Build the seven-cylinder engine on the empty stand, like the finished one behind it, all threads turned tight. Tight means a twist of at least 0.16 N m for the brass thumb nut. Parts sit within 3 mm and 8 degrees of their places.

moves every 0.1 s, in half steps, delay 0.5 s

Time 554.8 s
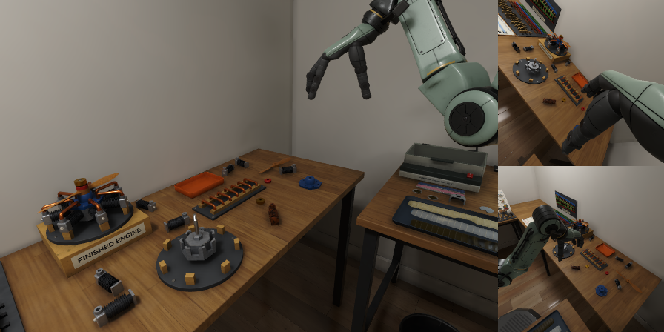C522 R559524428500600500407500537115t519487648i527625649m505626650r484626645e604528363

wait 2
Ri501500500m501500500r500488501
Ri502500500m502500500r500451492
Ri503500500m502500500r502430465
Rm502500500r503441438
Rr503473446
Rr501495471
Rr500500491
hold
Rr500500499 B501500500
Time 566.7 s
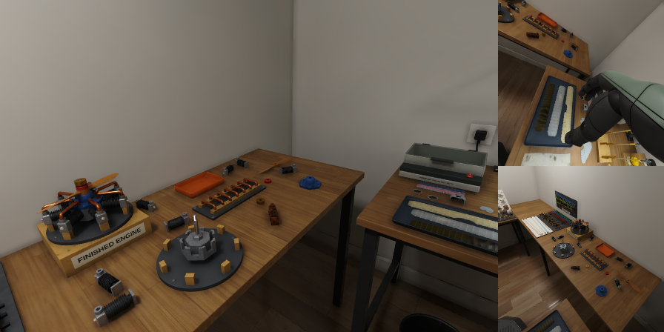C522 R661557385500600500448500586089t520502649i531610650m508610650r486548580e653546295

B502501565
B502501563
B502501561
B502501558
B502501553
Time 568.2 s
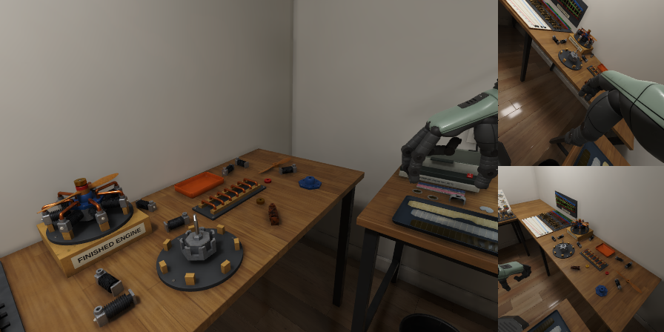C522 R593557365500600500408500539089t520502649i531610650m508610650r486548580e640546287

B519501488
B525500481
B531500475
R500500502 B537499473
B542499470
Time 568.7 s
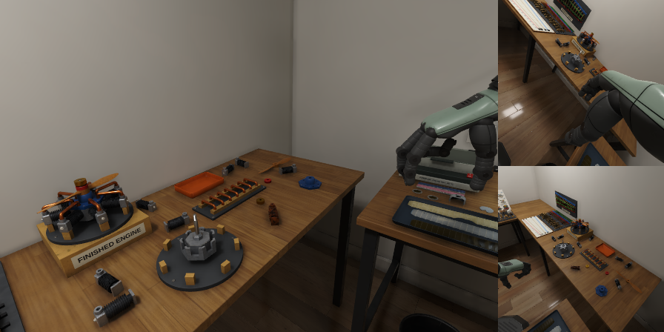C522 R590557364500600500407500536089t520502649i531610650m508610650r486548580e638546287

B546498469
B551497468
B555497468
B558497469
B560496469
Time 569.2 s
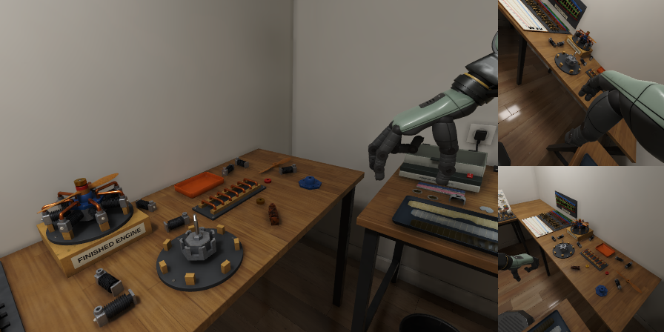C522 R578557372500600500408500540089t520502649i531610650m508610650r486548580e625546292

B562496469
B563496472
B564497473
B564497474
B563497474
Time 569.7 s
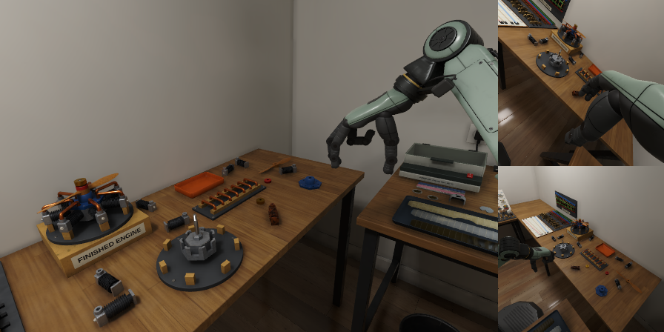C522 R560557389500600500413500549089t520502649i531610650m508610650r486548580e599546305

B561497475
B559497477
B556497479
B553498481
B549498482
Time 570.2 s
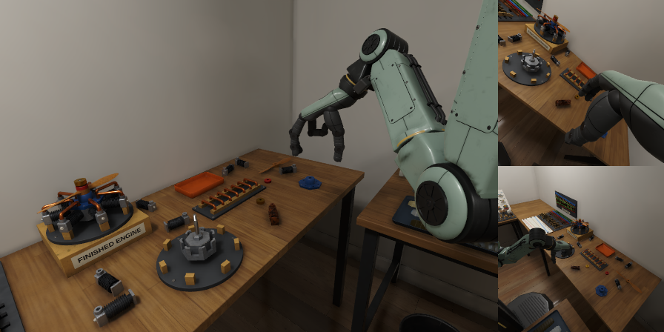C522 R540557412500600500419500559089t520502649i531610650m508610650r486548580e570546323

R500500498 B544498482
B539498485
B535498489
B529499491
B523499495
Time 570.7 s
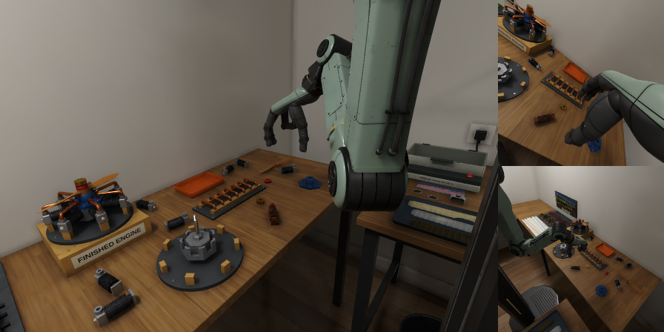C522 R524557434500600500425500566089t520502649i531610650m508610650r486548580e544546343

B516499497
B510499498
hold
hold
hold
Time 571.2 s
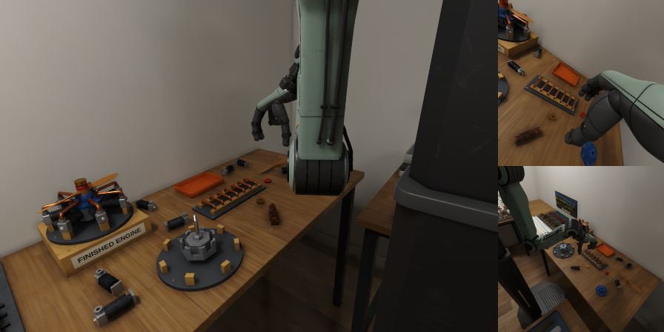C522 R515558448500600500430500571089t520502649i531610650m508610650r486548580e529546357

hold
hold
hold
hold
hold
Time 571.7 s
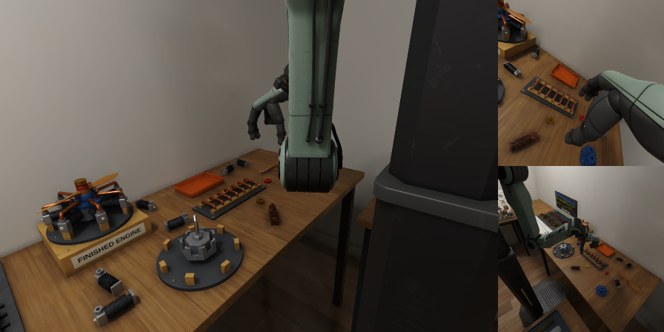C522 R513557450500600500430500571089t520502649i531610650m508610650r486548580e525546361

B500500500
R500510500e500510500
R500526500e500526500
R500540500e500538498
R500548500e500542496
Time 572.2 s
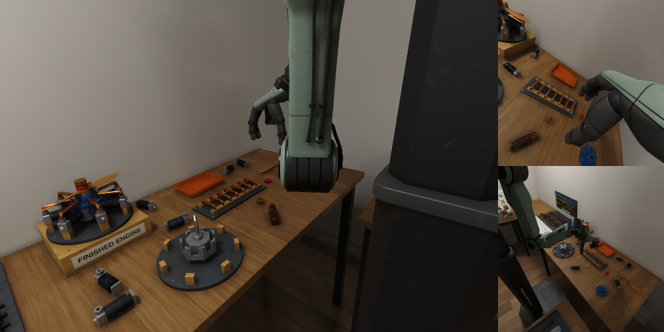C522 R513557450500600500430500571089t520502649i531610650m508610650r486548580e526546361

R500552500e500542494
R500544500e500542498
R500538500e500540500
R500534500e500538502
R500524498e500536508
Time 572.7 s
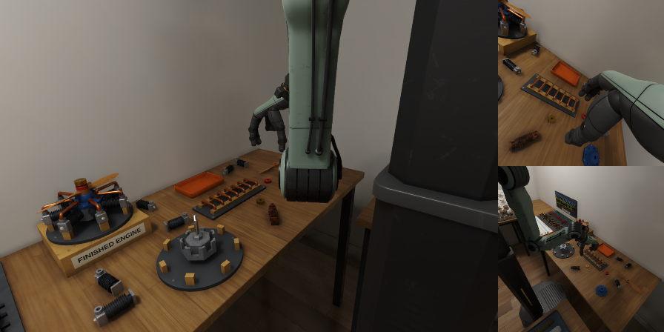C522 R513564450500600500430500572089t520502649i531610650m508610650r486548580e526551360

hold
hold
hold
hold
hold
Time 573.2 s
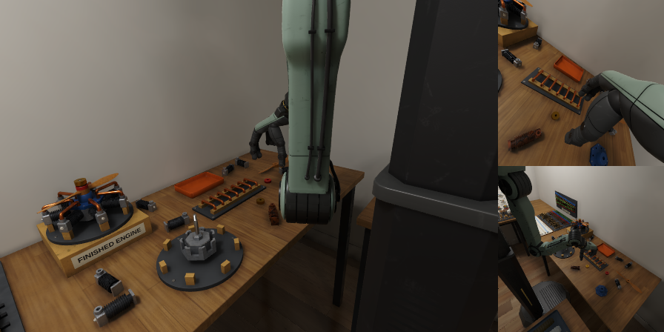C522 R513576450500600500430500571089t520502649i531610650m508610650r486548580e525562360

R496510506t500501500i500498500m500497500
R491522514500498500500t500504500i500494500m500494500
R479548535502494498500t500508500i500491500m500491500
R466574558504492496500t500510500i500490500m500490500
R453582578506490496500t500510500i500490500m500490500
R444580593506486496500t500509500i500496500m500495500
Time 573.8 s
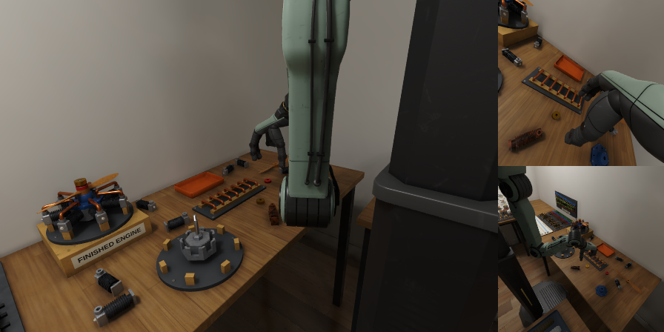C522 R513576450500600500430500571089t520502649i531610650m508610650r486548580e526564361

R436560605508484496500t500502500i500496500m500497500
R433534611508484498500t500502500
R431512613510484498500t500500499i500499500r500500499
R431502613510484496500t500508499i500496499m500495499r500500498
R433498609510486496500t500501500i500499500m500499500r500500499
